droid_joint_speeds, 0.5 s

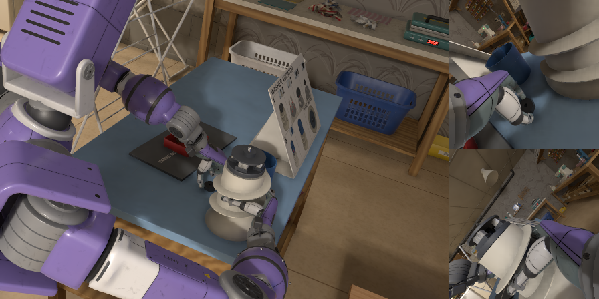R joints 93 25 -97 71 -141 -30 -65, 570 104 116, -25 97 -2, 96 25 10, 96, tips 14 -15 122, 21 105 124, 4 101 127, -13 117 116. L joints 105 62 -97 105 47 -48 56, 555 262 21, 0 0 -100, -100 7 0, 22, tips 15 -21 125, 16 -72 126, 6 -43 74, -10 -40 66. Torso joints 398. Base. Camera 37 -702 807, 42 75 -52, 91 -39 17

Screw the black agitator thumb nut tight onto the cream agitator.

[0.00, 0.00, 0.00, 0.00, 0.00, 0.00, 0.00, 0.08, -0.003, -0.002, 0.000, 0.000, 0.000, 0.000, 0.000, 0.000, 0.000, 0.001, 0.002, 0.000, -0.01, 0.00, 0.00, -0.01, -0.01, 0.01, 0.00, 0.97, 0.002, -0.036, -0.009, 0.004, 0.034, -0.011, 0.002, 0.000, -0.006, 0.000, 0.000, -0.005, 0.000, 0.000, 0.000, 0.000]
